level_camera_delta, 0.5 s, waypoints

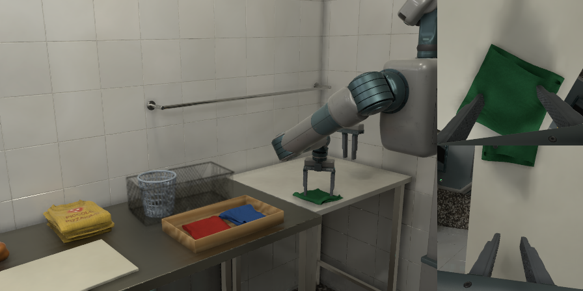R 633 567 2046, 2 100 -3, -59 4 81, 40. L 442 694 1863, 0 100 1, 94 0 -35, 105. Base. Camera 710, -1 24 97, 100 2 0

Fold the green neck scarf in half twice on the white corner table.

R500500500500500500500 L491500487499547500500 B500500500
